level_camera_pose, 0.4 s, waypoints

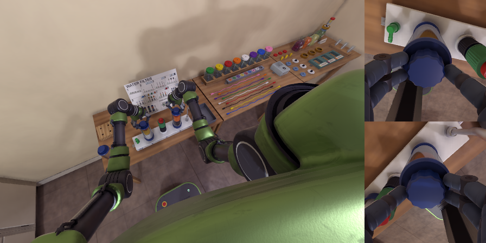R -42 768 535, 1 100 0, 98 -1 -19, 42, tips 0 -30 145, 12 29 147, -12 30 147. L -251 767 429, -1 100 -1, 82 2 58, 42, tips 0 31 145, 12 -28 147, -12 -29 147. Base. Camera 1009, 0 87 50, 100 0 0
R490692384501600500598499481042t500500500i500500500m500500500 L437692357499600499582502558042t500500500i500500500m500500500 B500500500

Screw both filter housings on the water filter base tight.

R489692384500600500578500563042t500501500i500499500 L437692358500600500509500600042t500500499
